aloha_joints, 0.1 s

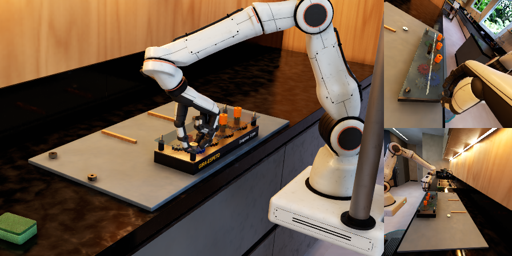R joints -37 17 100 -57 119 114, 441 191 113, 0 1 -100, -41 -91 -1, 26, tips 20 43 176, 34 90 178, 8 90 177, -14 58 83, -31 58 75. Torso joints 526. Base. Camera -362 1471 736, 50 -79 -36, -83 -55 5
[-0.651, 0.289, 1.745, -0.987, 2.073, 1.990, 0.19, 0.020, 0.043, 0.176, 0.034, 0.090, 0.178, 0.008, 0.090, 0.177, -0.014, 0.058, 0.083, -0.031, 0.058, 0.075, 0.526, 0.000, 0.000, 0.000]

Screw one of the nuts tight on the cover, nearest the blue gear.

[-0.742, 0.164, 1.910, -1.065, 1.834, 1.812, 0.21, 0.020, 0.043, 0.176, 0.034, 0.091, 0.178, 0.009, 0.091, 0.177, -0.013, 0.057, 0.091, -0.031, 0.056, 0.080, 0.526, 0.000, 0.000, 0.000]
